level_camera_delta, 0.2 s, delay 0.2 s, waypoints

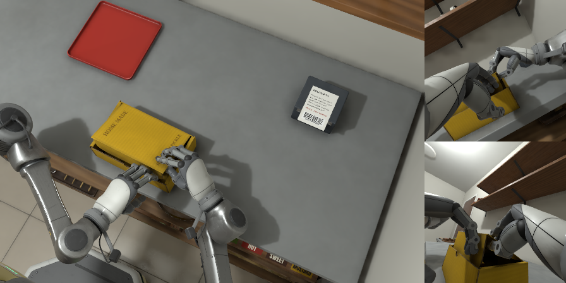R -133 1129 402, -73 36 58, -2 -86 51, 0, tips 16 32 133, 24 48 134, 6 49 134, -11 49 131. L -175 1172 334, 42 80 42, -38 58 -72, 47, tips 13 -18 134, 25 -84 135, 6 -79 135, -11 -84 132. Base. Camera 1253, -1 93 37, 100 1 0

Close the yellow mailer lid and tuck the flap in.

R498504498499500499499t495542480i494483491m499487492r500498499 L500500500498500500505t500500500i500500500m501487501r500500500 B500500500
